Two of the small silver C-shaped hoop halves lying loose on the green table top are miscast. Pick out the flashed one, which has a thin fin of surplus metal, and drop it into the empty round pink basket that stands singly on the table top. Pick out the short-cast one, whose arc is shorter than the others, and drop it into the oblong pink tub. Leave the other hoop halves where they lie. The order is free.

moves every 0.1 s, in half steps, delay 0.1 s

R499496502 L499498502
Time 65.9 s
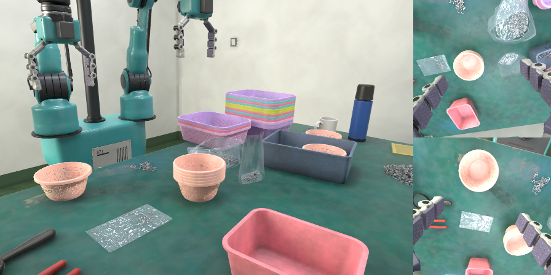C516 R415523430500600500566500575116e357445519 L495504466500600500566500575116e436447555

R499502502 L499502502
R499516502e501518496 L499516502e501518498
R499536502e501536496 L499534504e501536498
R499552502e501552498 L499552504e501552498
R499558502e501556498 L499560502e501558498
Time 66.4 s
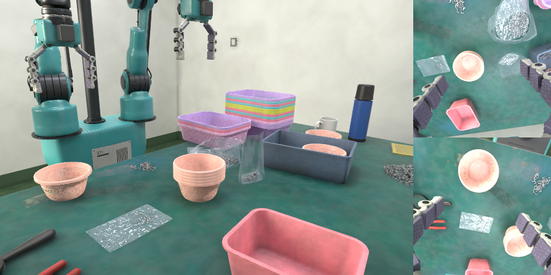C516 R415527430500600500566500575116e358449519 L495507466500600500566500575116e436452556

R499556504e501556498 L499556502e501558498
R499544504e500556500 L499544502e501556496
R499526504e500538500 Le501540496
L499510504
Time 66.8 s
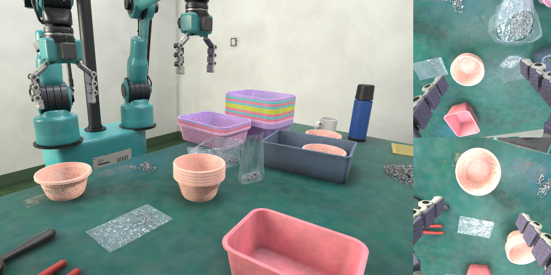C516 R415536430500600500566500575116e357458519 L495516466500600500566500575116e436460555

R499500502
hold
L499498502
hold
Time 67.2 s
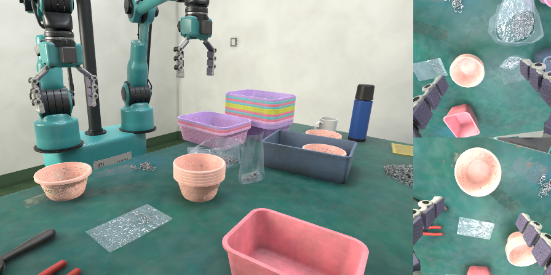C516 R415537430500600500566500575116e357458519 L495517466500600500566500575116e436461556

hold
R516506519500496500460 L513498527
R536518540501492503460 L529498552
R563532568504486506460 L550498591
R584542587506482507500 L565498618
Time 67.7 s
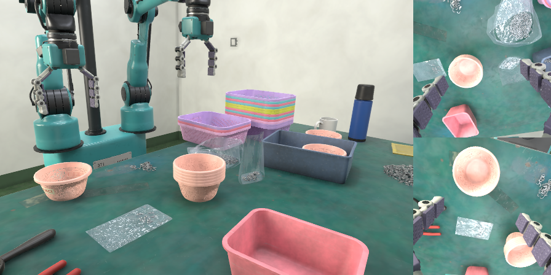C516 R418538433499600501565500576110e357458518 L497517471500600500566500575116e435460559

R598550599506478507460 L575498637
R602554607506476507460 L579498643
R604556608506476507460 L578496645
R603558610508476507460 L580496646
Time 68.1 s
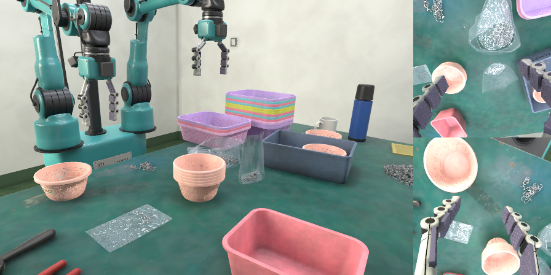C516 R433547449494600503555501584053e359458513 L509517492500600499566501575116e432458567

R602564605507476509460 L578496645
R599574602507476509500 L578498641
R593586597505476509500 L566498621
R587598590505476509500 L550498595
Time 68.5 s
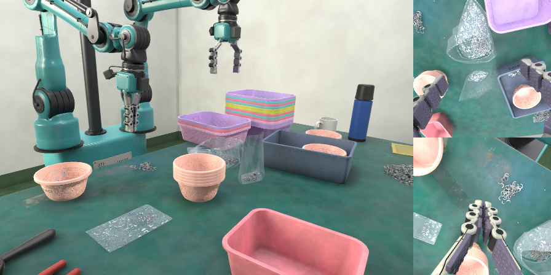C516 R450558465488599504543501590000e371458506 L522517514499600499566501575116e431458571

R576612580505476509500 L530496559
R565618569505476509500
R550606552506480507500
R535586537505484504500
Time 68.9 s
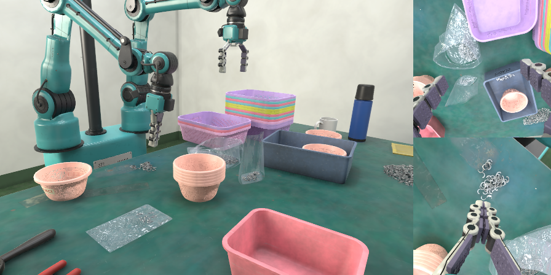C516 R462576478482598504530501595000e391462501 L527517524500600500566501575116e431458572

R517552522
R506524511502494501500 L496496500
hold
hold
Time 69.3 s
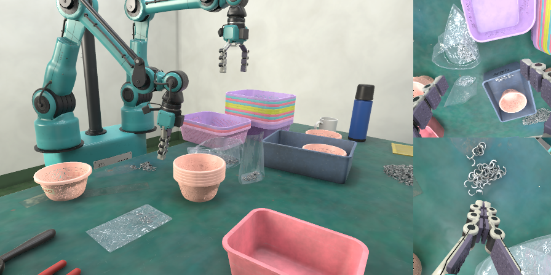C516 R466585482480598505525500597000e398465500 L527517524500600500566500575116e431458572

R498498499 L497498501
hold
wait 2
R498494499 L496494500
hold
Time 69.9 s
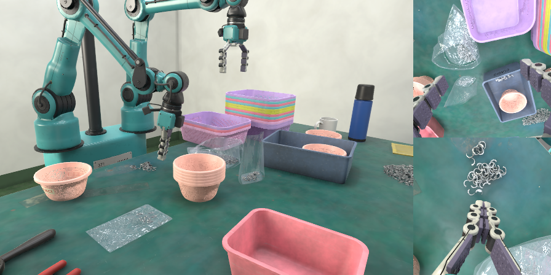C516 R466585482480598505525500597000e398465500 L527517525500600500566500575116e431458572

hold
hold
hold
R492498499497504490517
R487502499494508478500
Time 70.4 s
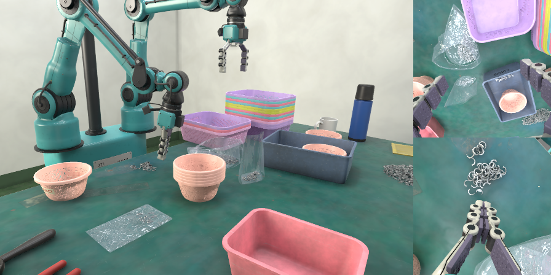C516 R466585482480598505525500597000e397465500 L527517525500600500566500575116e431458572

R479506498489514463500
R473510498483518450500
R474514496480520442500
R474516496479520440500
